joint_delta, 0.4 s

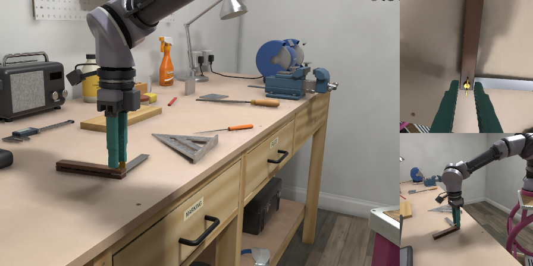R joints -72 62 -40 64 16 78 136, 660 498 39, 0 0 -100, 82 -57 0, 24. Camera -132 617 300, 91 -33 -25, -33 -94 3

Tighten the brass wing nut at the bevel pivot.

R498490496499492510499542
